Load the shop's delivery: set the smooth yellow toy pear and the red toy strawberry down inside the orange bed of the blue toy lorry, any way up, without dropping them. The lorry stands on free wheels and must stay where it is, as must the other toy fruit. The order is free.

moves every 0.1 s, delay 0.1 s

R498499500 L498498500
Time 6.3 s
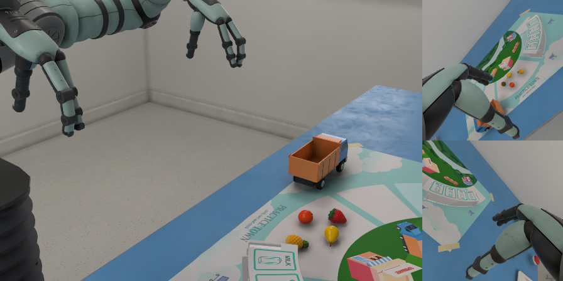C523 R455547377500600500580500440081t513490603i518589604m503590605e387481338 L500552462500600500420500560081t513510603i518411604m503411605e459541538

Le504505498
Le508515493
Le512522490
R499498500 L499498500e512522489
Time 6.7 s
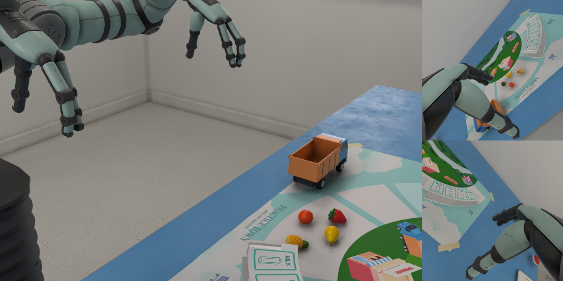C523 R455547377500600500580500440081t513490603i518589604m503590605e387481338 L500552462500600500420500560081t513510603i518411604m503411605e460545537

Le513523486
Le512520486
hold
hold
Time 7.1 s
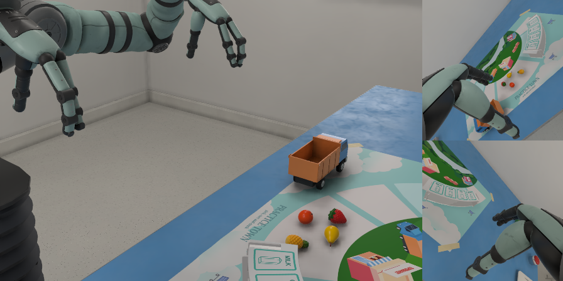C523 R455547377500600500580500440081t513490603i518589604m503590605e387481338 L500552462500600500420500560081t513510603i518411604m503411605e466554532

hold
L505503495500499500500t500497501i500503501m500504500e506504493
L513509489500497500500t500491501i500509501m500509500
L522516482500492500500t500488501i500511501m500512500
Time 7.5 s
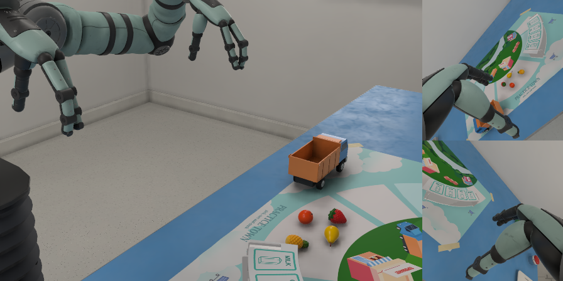C523 R455547377500600500580500440081t513490603i518589604m503590605e387481338 L502554460499600500419500559081t513509604i518413605m503413605e467555530

L528520478500488499500t500488500i500512500m500512500
L530522476500485499500t500489500i500510500m500512500e517500482
L531522475500485499500t500489500i500511500m500511500e519503478
L532523474499485499500t500491500i500505500m500503500e519505475
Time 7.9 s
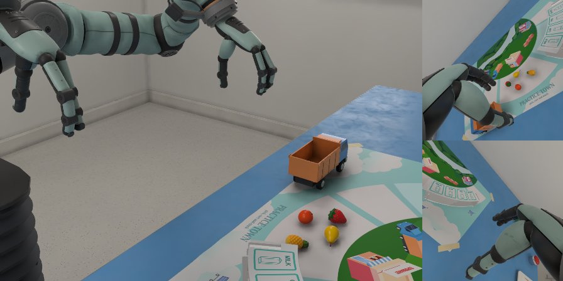C523 R455547377500600500580500440081t513490603i518589604m503590605e387481338 L515563451499600501410499543053t513494605i518428606m504428605e473554525

L532523475499485498500t500499500i500500499m500501500e519510471
L531523475499484498500t500499500i500502500m500501500e518515466
L531523474499484499500t501487498i500510499m500507499e517518462
L532524474499485499500t500499500i500502500m500502500e515520460
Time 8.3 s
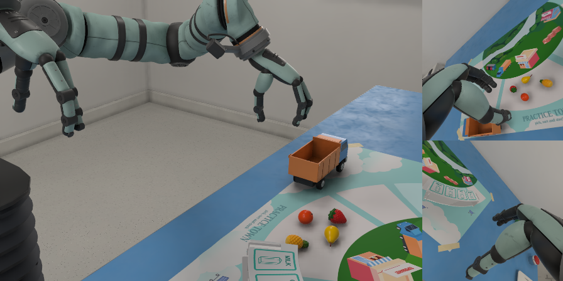C523 R455547377500600500580500440081t513490603i518589604m503590605e387481338 L530574441499600500402499520044t513489605i518432605m504432605e482557512

L531526475500485498500t500493499i500505500m500504500e512520459
L529527476500485498500t499505500i500497500m500499500
L526530478500485498500m500499500
L521534483500486498500i500497500
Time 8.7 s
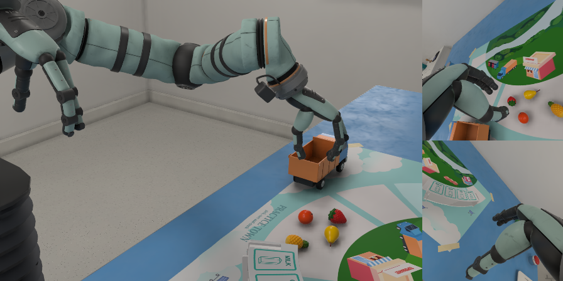C523 R455547377500600500580500440081t513490603i518589604m503590605e387481338 L545586430499600500400499498036t513484604i518436605m504435605e488564495

L515535487499487499500
L507529493499491499500
L502521498
L499511500500499499500
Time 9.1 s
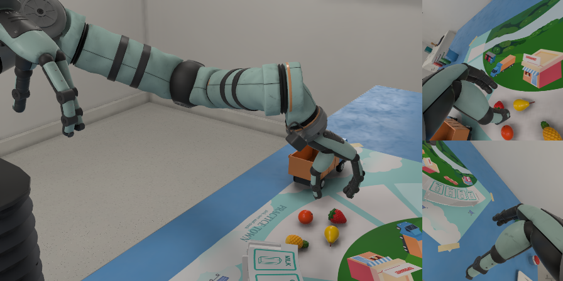C523 R455547377500600500580500440081t513490603i518589604m503590605e387481338 L551600426499600500402499482040t512487604i518434605m504434605e488570484

hold
hold
hold
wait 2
L498496500
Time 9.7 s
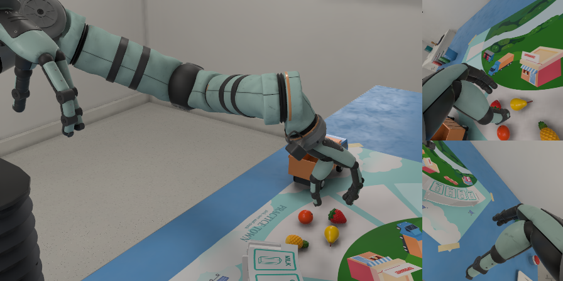C523 R455547377500600500580500440081t513490603i518589604m503590605e387481338 L551602426500600500402500482040t512487604i518434605m504434605e487572484

hold
hold
hold
L499505500
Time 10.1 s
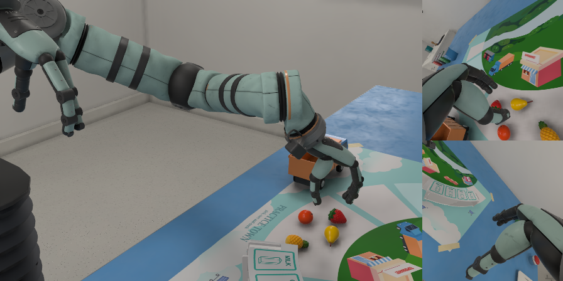C523 R455547377500600500580500440081t513490603i518589604m503590605e387481338 L551602426500600500402500482040t512487604i518434605m504434605e487572484

L500514500
L501521500
L500524500
L499521500
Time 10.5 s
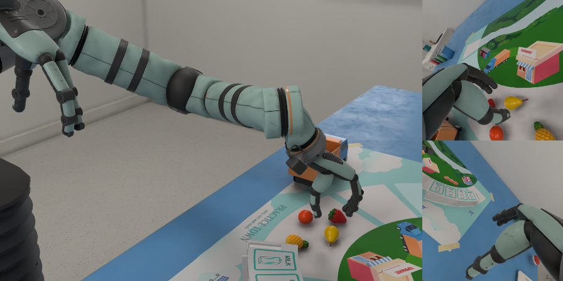C523 R455547377500600500580500440081t513490603i518589604m503590605e387481338 L551610426500600500402500482041t512487604i518434605m504434605e487574484

L499515500
L499511500
L498508500
hold
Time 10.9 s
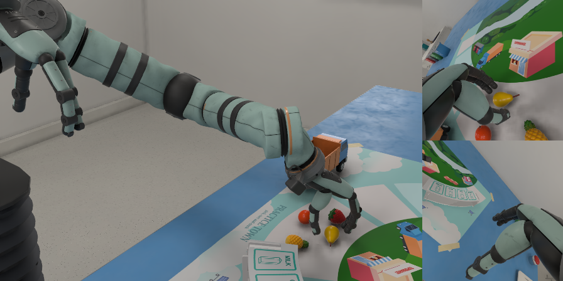C523 R455547377500600500580500440081t513490603i518589604m503590605e387481338 L551617426500600500402500482041t512487604i518434605m504434605e485576483

hold
L499498500
hold
Lt500497500i500503500m500503500
Lt500495500i500505500m500505500
hold
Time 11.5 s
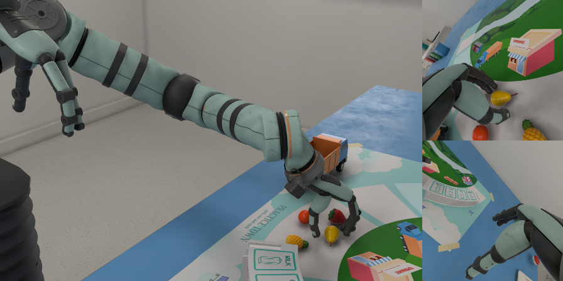C523 R455547377500600500580500440081t513490603i518589604m503590605e387481338 L551618426500600500402500482038t512486604i518436605m504435605e485577483

Lt500496500i500505500m500505500
Lt500497500i500505500m500505500
Lt500497500m500505500
Lt500497500i500505500m500505500
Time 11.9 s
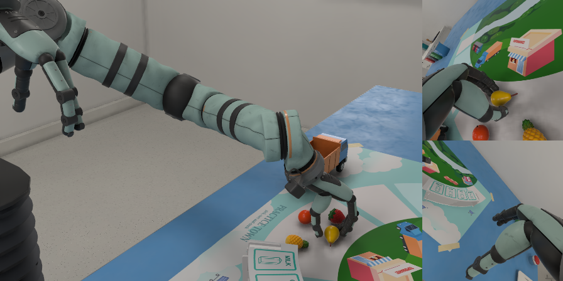C523 R455547377500600500580500440081t513490603i518589604m503590605e387481338 L551618426500600500402500482027t513481604i518442605m504442605e485577483

Lt500497500i500505500m500505500
Lt500496500i500505500m500505500
Lt500501500i500499500m500505500
Li500499500m500503500
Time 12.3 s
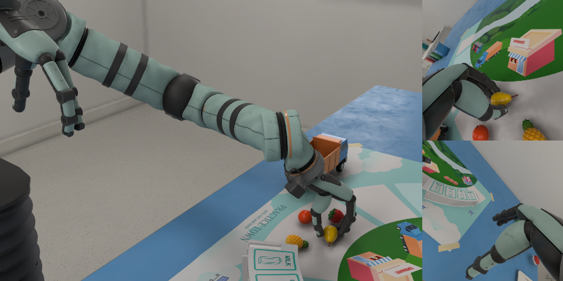C523 R455547377500600500580500440081t513490603i518589604m503590605e387481338 L551618426500600500402500482021t513480604i518446606m504447605e485577483

Lt500495499i500504499m500500499
L499497500t501493499
L499490500t500494499
L498480500m500501500
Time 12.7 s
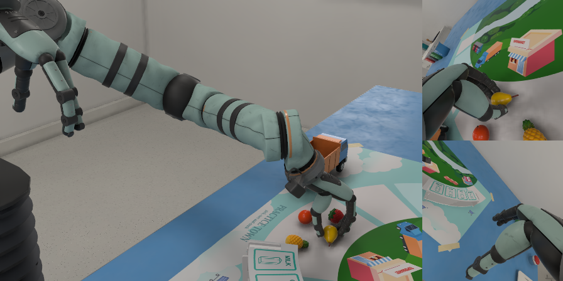C523 R455547377500600500580500440081t513490603i518589604m503590605e387481338 L552617426500600500402500482020t513479604i518446605m504447605e485577483

L498468500500498500500
L499459502499495501500
L499455510499492502500t501495499m500502499e508483498
L498457520499489503500t501494499i499505499e507483504
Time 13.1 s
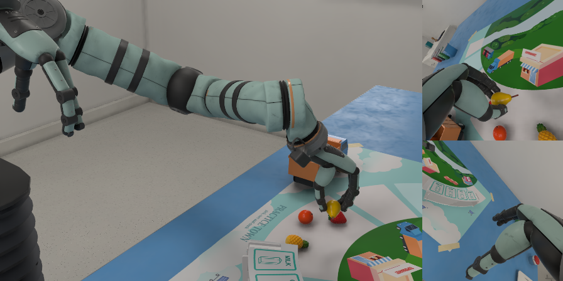C523 R455547377500600500580500440081t513490603i518589604m503590605e387481338 L551603427499600499403499477020t512479604i518446605m504447605e487573483

L498469533499487504500t501493499m500503499
L499483545499487504500i500506499
L499492550499487504500
L498496551499487504500
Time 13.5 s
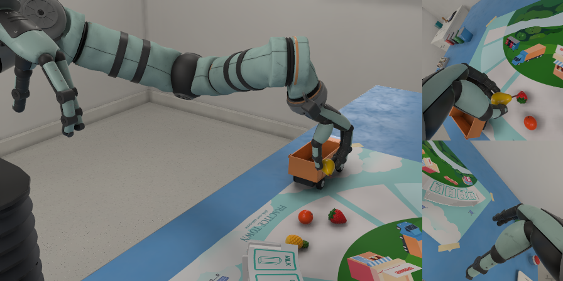C523 R455547377500600500580500440081t513490603i518589604m503590605e387481338 L551592442494600496409493459019t513479604i518447606m503448605e488568490

L498498551499487504500
L498498551500487504500
L498499549500487504500
L498501545499488503500
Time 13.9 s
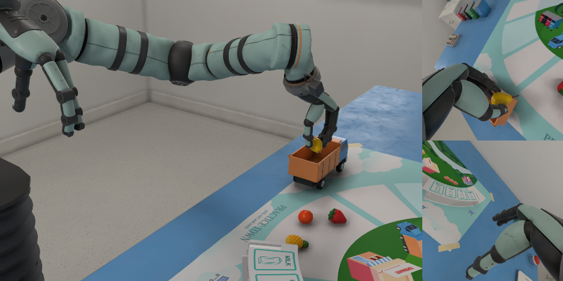C523 R455547377500600500580500440081t513490603i518589604m503590605e387481338 L550592464490599492419487443019t513479605i518447606m503448605e484565504

L499505533500492502500
L499507519500496501500
L499504509
hold
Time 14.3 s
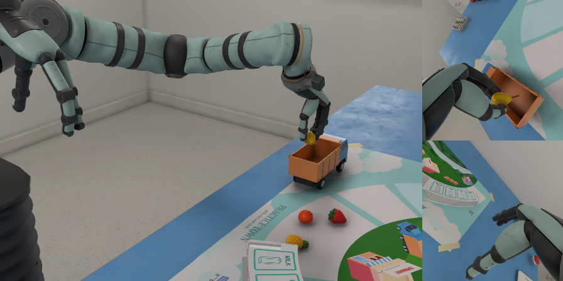C523 R455547377500600500580500440081t513490603i518589604m503590605e387481338 L550595476488599490426484435019t513479605i518447606m503448605e480563512

L498498500501500500500
hold
hold
L498506500501500499500
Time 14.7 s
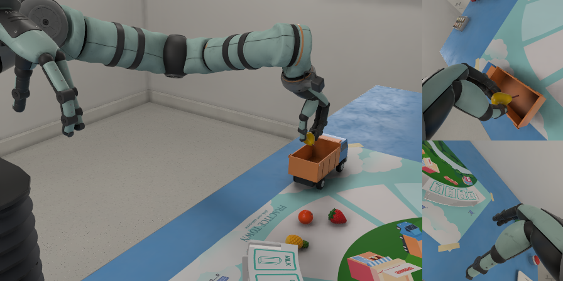C523 R455547377500600500580500440081t513490603i518589604m503590605e387481338 L550595477488599491426485435019t513479605i518447606m503448605e480563512

L498514501502500498500
L499518501
L499520500i499505498m500501500
L498517500
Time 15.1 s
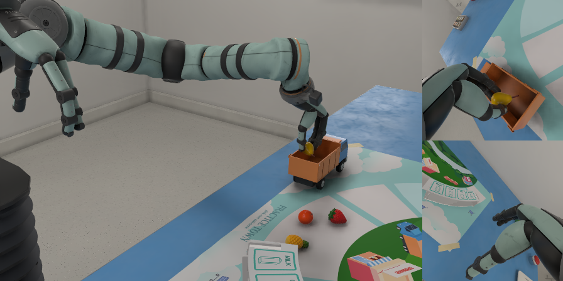C523 R455547377500600500580500440081t513490603i518589604m503590605e387481338 L550601478489599492426487434019t513479605i518447606m503448605e479566512

L498513500
L498510500
L498507500
L499503500
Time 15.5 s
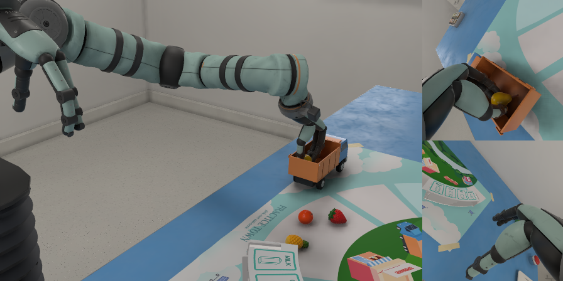C523 R455547377500600500580500440081t513490603i518589604m503590605e387481338 L549609478489599493426487435019t513479605i518447605m503448605e477569512

hold
hold
hold
Lt500496499i500503499
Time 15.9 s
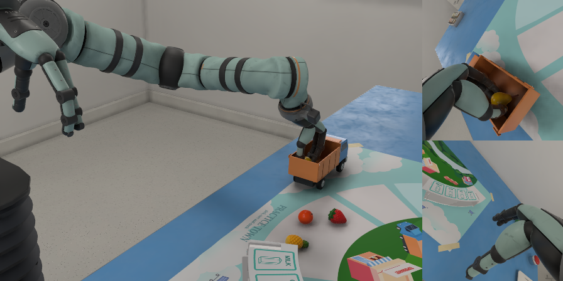C523 R455547377500600500580500440081t513490603i518589604m503590605e387481338 L550610478489599492426487435019t513479605i518447605m503448605e477570512

Lt500499500i500501500m500501500
Lt500501500i500499500m500499500
Lt500502500i500498500m500498500
Lt500502500i500498500m500497500
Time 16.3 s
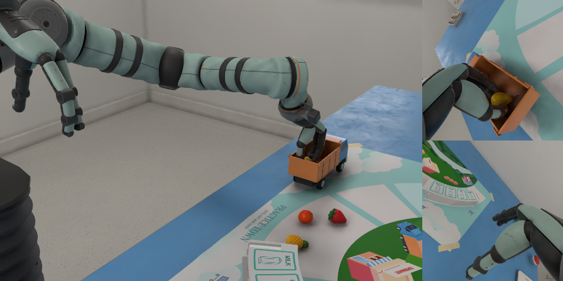C523 R455547377500600500580500440081t513490603i518589604m503590605e387481338 L550610478489599492426487435022t512481605i518446606m503447605e477570512

Lt500503500i500497500m500497500
Li500495500m500494500
Lt501500500
Lt500499500
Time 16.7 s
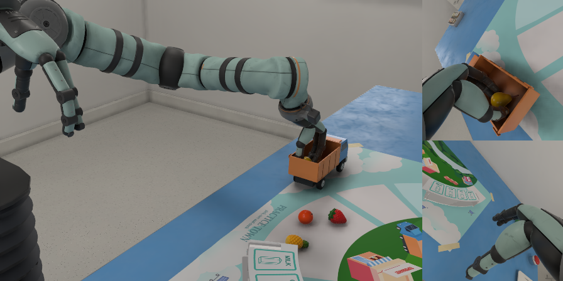C523 R455547377500600500580500440081t513490603i518589604m503590605e387481338 L550610478489599492426487435029t512483605i518441606m503442605e477570512

hold
L498494500t500499500
L498487500
L499480500
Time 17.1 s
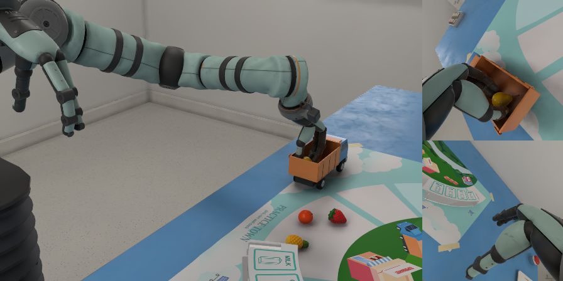C523 R455547377500600500580500440081t513490603i518589604m503590605e387481338 L549608478489599492426487434029t513482605i518440606m503440605e477570512

L499472499
L498470499
L498474500
L499481500
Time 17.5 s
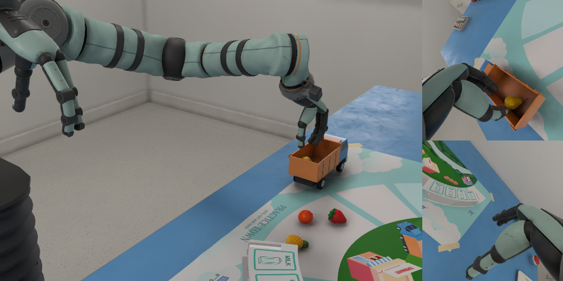C523 R455547377500600500580500440081t513490603i518589604m503590605e387481338 L549598477489599492426487435029t513482605i518440606m503440605e479565513

hold
hold
L498498500
hold
L499496497t500504500i500496500m500495500
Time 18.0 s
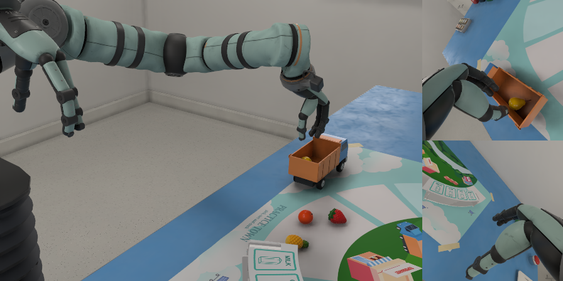C523 R455547377500600500580500440081t513490603i518589604m503590605e387481338 L550595478489599492426487434029t513482605i518440606m503440605e480563513

L500492490500499499500t500506500i500494500m500494500
L502491479501497499500
L503494467502495498500e515505468
L504496459502494497500e516507461
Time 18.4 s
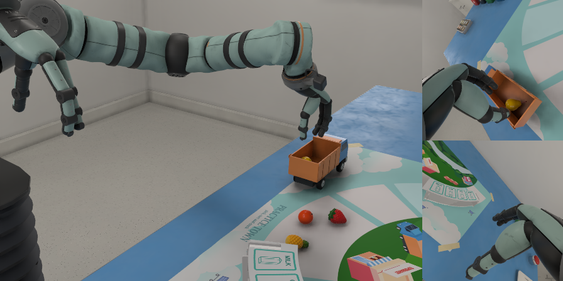C523 R455547377500600500580500440081t513490603i518589604m503590605e387481338 L550593475490599493426488434038t513486605i518435606m503435605e482562509

L505497456503493497500e515505456
L505498455503493496500
L504499454502493496500
L503505459502493496500
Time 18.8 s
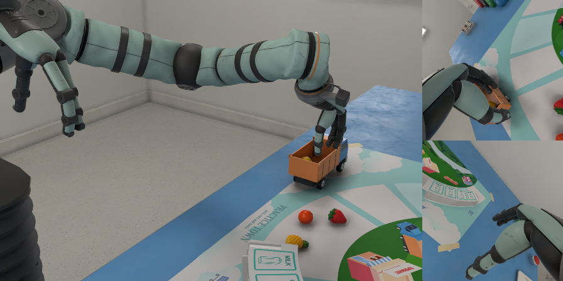C523 R455547377500600500580500440081t513490603i518589604m503590605e387481338 L554592454495600496434494425041t512487605i518434606m503434605e489564491

L502515466502494496500
L501521476502495497500
L500519489501497498500
L498513497500499499500
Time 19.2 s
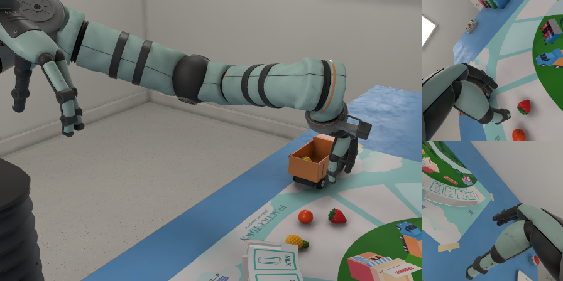C523 R455547377500600500580500440081t513490603i518589604m503590605e387481338 L556599439499600500441499419041t513488605i518434606m503434605e491566474

hold
L498500500
hold
hold
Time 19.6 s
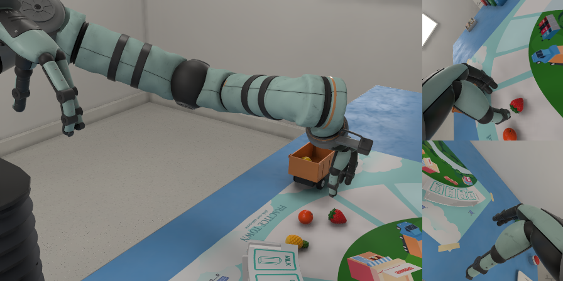C523 R455547377500600500580500440081t513490603i518589604m503590605e387481338 L556603439500600500442500418041t513488605i518434606m503434605e490567473

L499509500
L499521501
L498526501
L498525501
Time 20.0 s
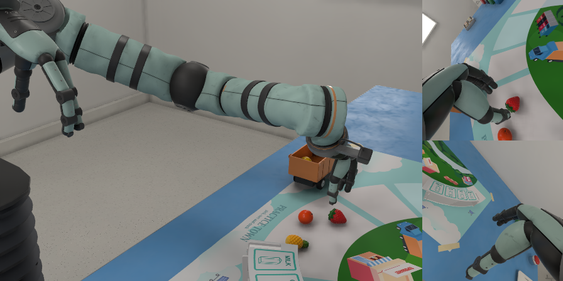C523 R455547377500600500580500440081t513490603i518589604m503590605e387481338 L557608438500600500442500419041t513488605i518434606m503434605e490569473

L498519500
L498512500
L498505500
hold
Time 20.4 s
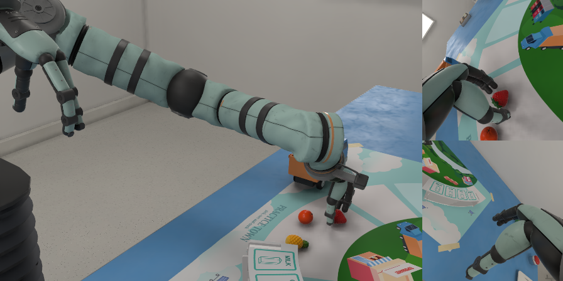C523 R455547377500600500580500440081t513490603i518589604m503590605e387481338 L557617439500600500442500419041t513488605i518434606m503434605e489572472

hold
hold
Lt500494500i500505500m500505500
hold
Lt500494500i500506500m500505500
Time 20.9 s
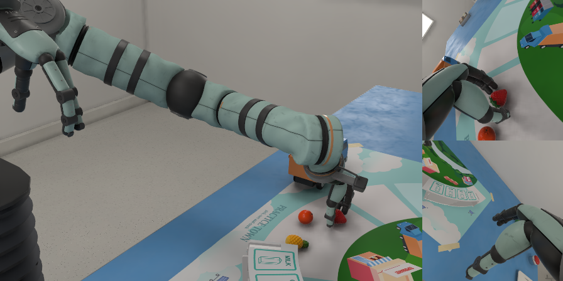C523 R455547377500600500580500440081t513490603i518589604m503590605e387481338 L557618439500600500442500419036t513485605i518436606m503436605e488572472

Lt500495500i500506500m500505500
Lt500495500i500506500m500505500
Lt500496500i500506500m500506500
Lt500495500i500506500m500506500
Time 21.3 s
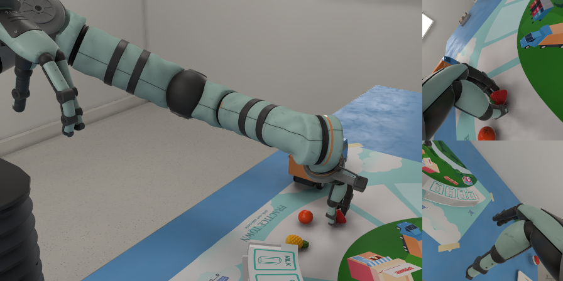C523 R455547377500600500580500440081t513490603i518589604m503590605e387481338 L557618439500600500442500419024t513479605i518443606m503443605e488572472

Lt500500499i500501500m500506500
Lt500496499i500503499m500501499
Lt501491498i500506498m500501499
L499494500
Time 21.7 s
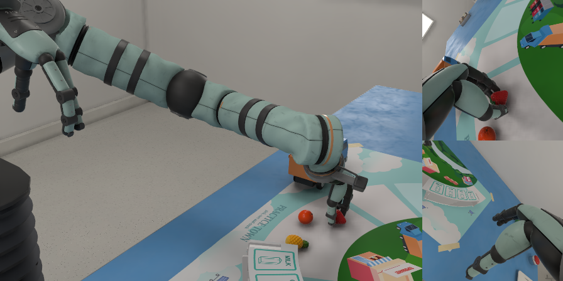C523 R455547377500600500580500440081t513490603i518589604m503590605e387481338 L557618439500600500442500419022t512480605i518445606m503446606e488572472

L499486500m500502499
L498475500501499499500
L498464500
L498457504501498499500e506487502
